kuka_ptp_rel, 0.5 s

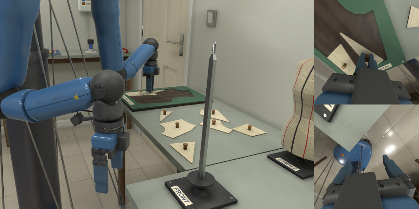R joints 8 -27 137 0 -110 -8, 260 -240 73, 0 0 -100, 0 -100 0, 94. L joints 73 2 113 0 -114 -81, 185 553 74, 1 0 -100, -14 -99 0, 14. Torso joints 658. Base. Camera 470 -786 456, -17 93 -32, 98 19 3

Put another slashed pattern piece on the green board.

R: PTP_REL {A1 0.06, A2 0.02, A3 -0.03, A4 0.01, A5 0.00, A6 -0.05}
L: PTP_REL {A1 9.65, A2 1.44, A3 -5.48, A4 0.20, A5 3.98, A6 -19.88}
L: GRIP(0.0)
